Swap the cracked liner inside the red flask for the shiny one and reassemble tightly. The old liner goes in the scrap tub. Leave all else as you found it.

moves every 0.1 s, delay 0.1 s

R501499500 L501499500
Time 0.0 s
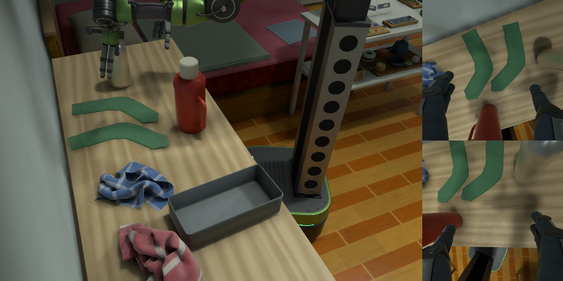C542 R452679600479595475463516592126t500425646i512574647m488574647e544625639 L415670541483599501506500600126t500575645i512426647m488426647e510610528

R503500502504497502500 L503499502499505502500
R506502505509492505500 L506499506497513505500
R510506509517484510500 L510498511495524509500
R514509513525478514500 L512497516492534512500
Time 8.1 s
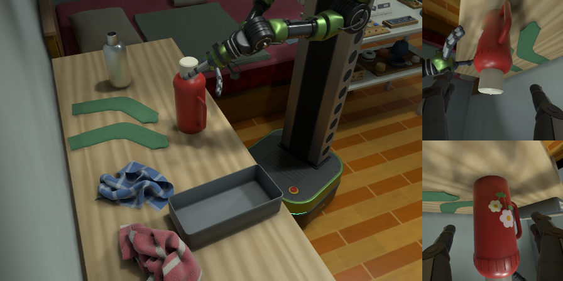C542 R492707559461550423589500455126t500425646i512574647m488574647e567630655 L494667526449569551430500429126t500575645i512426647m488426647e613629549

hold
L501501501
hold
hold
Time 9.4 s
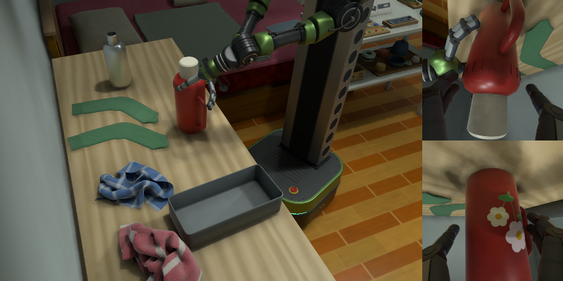C542 R484715546461550423589500455116t500433646i512566647m488566647e556631638 L486684534449569551430500429116t500567646i512434647m488434647e606627549

R496506490t500504500i500496500m500501500 L495509508t500496500i500499500m500499500
R499503496t500499500i500496500 L497504504t500493501i500505501m500506501
Rt500507502i500496501m500495501 L499502503t500475503i500519503m500520503
Rt500526502i500483502m500480502 Lt500459500i500533502m500533502
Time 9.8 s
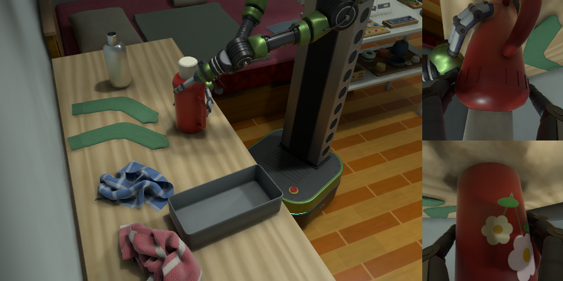C542 R482718541461550423589500455112t500435645i512562647m488565647e552631630 L483688538448569550430500428113t500565645i512435647m488434646e603626549

R500500499t500543499i500471501m500467501 Lt500454498i500536501m500537501
Rt500547497i500465501m500466500 Lt500453497i500537500m500538501
Lt500454497
Rt500544498 Lm500539501
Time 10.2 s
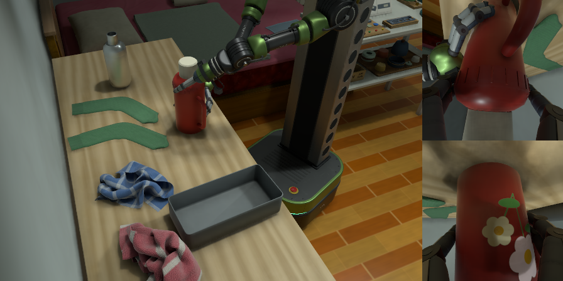C542 R482718541461550423589500455106t500438646i512562647m488561647e552631630 L482688538448569550430500428109t500562645i512437647m488436646e602626549

L501501502500499500500
L501501502500496499500
L501501503500492499500
L502501503500487500500
L502501504500481500500
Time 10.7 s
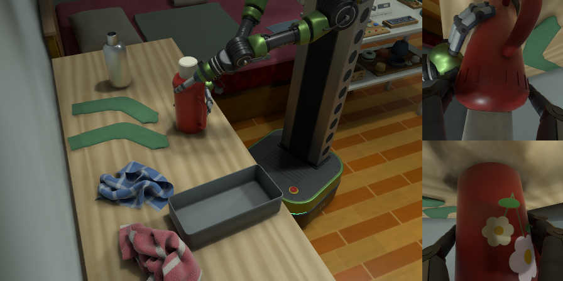C542 R482718541461550423589500455106t500438646i512562647m488561647e552631630 L482688538447570548432500426109t500562645i512437647m488436646e603626549

L502502504501477500500
L502501504501474500500
L502502504501471500500
L501501505500468500500
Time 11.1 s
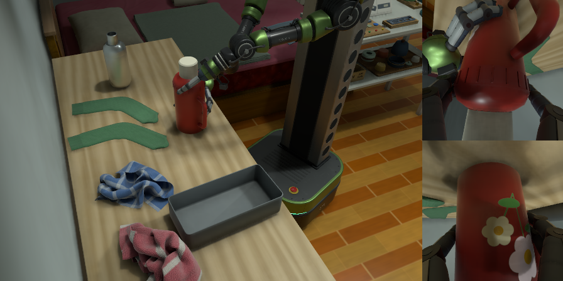C542 R482718541462550422590500456106t500438646i512562647m488561647e552631630 L483688538438570536450500413109t500562645i512437647m488436646e608628553

L501501505500466500500
L500501504500465500500
L500501504500465500500
L499501504500465500500
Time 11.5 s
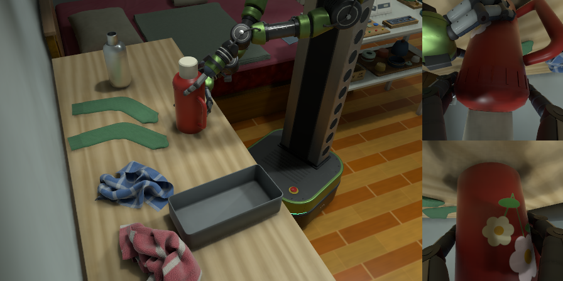C542 R482718541461550423589500455106t500438646i512562647m488561647e552631630 L483688539429570510486500401109t500562645i512437647m488436646e609628557

L499501504500468500500
L499501503500472500500
L499501502500478500500
L499500501500483500500
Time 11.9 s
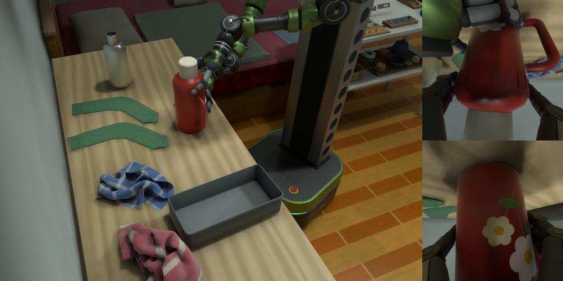C542 R482718541461550423589500455106t500438646i512562647m488561647e551631629 L483688539430569482524500403109t500562645i512437647m488436646e601626561

L500500501500489500500
hold
L500501500500497500500
hold
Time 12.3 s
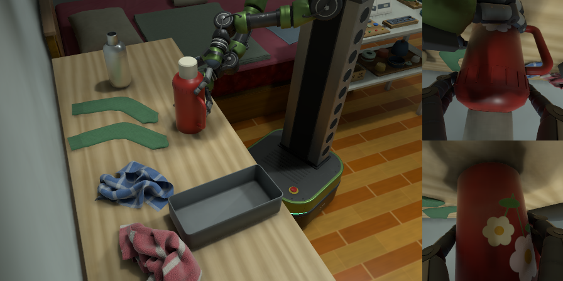C542 R482718541461550423589500455106t500438646i512562647m488561647e551631630 L483688540433569472539500408109t500562645i512437647m488436646e595623563

hold
hold
L501499500500500500500
hold
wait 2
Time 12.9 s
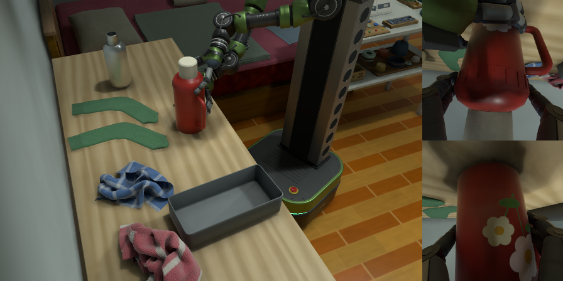C542 R482718541461550423589500455106t500438646i512562647m488561647e552631630 L483688540434569471539500408109t500562645i512437647m488436646e595623563

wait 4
L501500500t500467501i500526502m500527502
L500500499500501500500t500490501i500507501m500508501
Lt500501500i500499500m500499500
L500500499500502499500t500502500i500498500m500498500
L501496499500505498500t500503501i500497501m500497501
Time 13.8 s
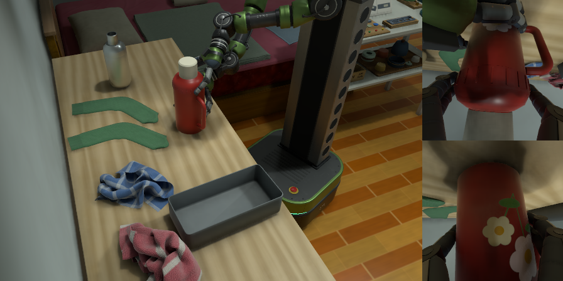C542 R482718541461550423589500454106t500438646i512562647m488561647e551631630 L483688540433569472539500408113t500565645i512435646m488434646e595623563

L501491499501510497500t500504501i500496501m500496501
L501484498501516495500t500507500i500496500m500496500
L501479497502521494500t500505500m500498500
L501476497501524493500t500502500
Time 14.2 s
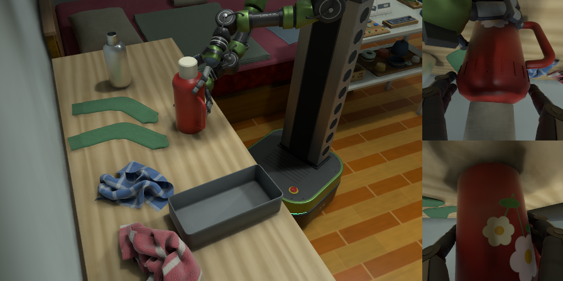C542 R482718541461550423589500455106t500439646i512562647m488561647e552631630 L483685539434573482526499403124t500571645i512430647m488430647e598625562

L500476497501526492500
L499480498499530488500
L498485498497534484500
L498490498494537481500
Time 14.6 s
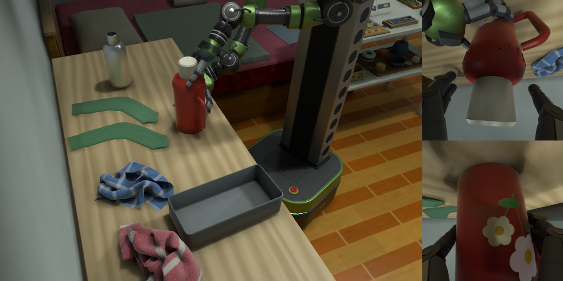C542 R482718541461550423589500455106t500439646i512562647m488561647e552631630 L482678539441580503493499400126t500572645i512430647m488429647e603627558

L498492498492538479500
L498494499491539478500
L497494500491540477500
L498495500491540477500
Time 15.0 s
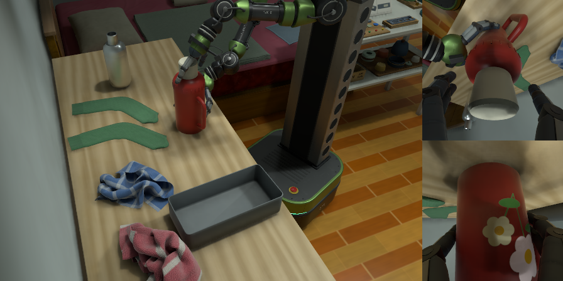C542 R482718541461550423589500455106t500439646i512562647m488561647e552631630 L482676539468593517449498414126t500572645i512430647m488429647e596624555

L497495500491540478500
L498496500492538479500
L498496501493535480500
L499496501494528484500
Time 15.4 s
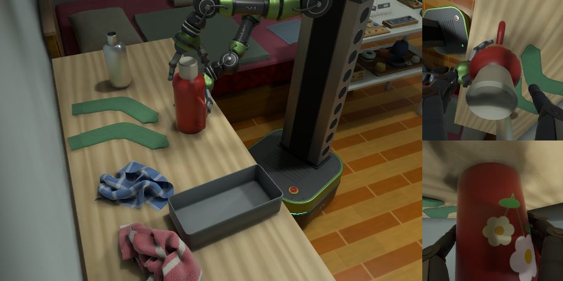C542 R482718541461550423589500455106t500439646i512562647m488561647e552631630 L481674539502599514416509447126t500572645i512430647m488429647e582616552

L500497501496520489500
L501498500497511494500
hold
hold
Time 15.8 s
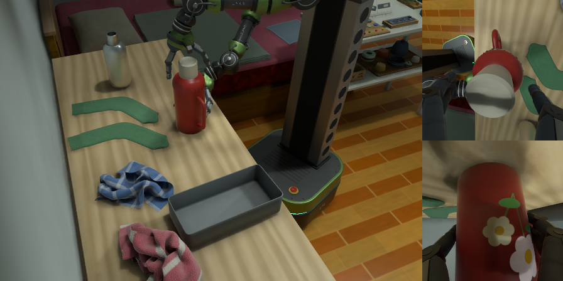C542 R482718541461550423589500455106t500439646i512562647m488561647e552631630 L481674539518598506408519467126t500572645i512430647m488429647e573610552

hold
Lt500495500i500504500m500504500
L501499500500499500500t500487500i500512500m500512500
L501499500500498500500t500488500i500512500m500512500
Lt500488500i500511500m500511500
